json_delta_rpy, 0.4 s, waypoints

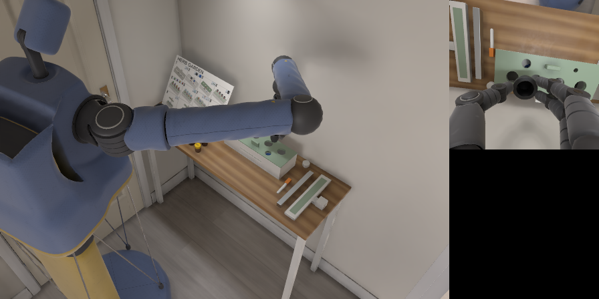R 725 -532 205, 0 0 -100, 19 98 0, 41, tips 0 -32 176, 15 31 178, -15 32 178. Base. Camera -536 -935 1441, 61 32 -72, 47 -88 0

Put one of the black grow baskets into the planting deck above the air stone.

{"arm": {"position": {"x": 0.8, "y": -41.5, "z": -38.0}, "rotation": {"roll": -0.3, "pitch": -0.1, "yaw": -5.1}, "grip": 0.18, "thumb": {"thumb_x": 0.0, "thumb_y": 7.9, "thumb_z": -2.0}, "index": {"index_x": 0.0, "index_y": -5.2, "index_z": -1.6}, "middle": {"middle_x": 0.0, "middle_y": -6.0, "middle_z": -1.1}}, "base": {"forward": -0.3, "left": 0.6, "turn_left": 0.0}}
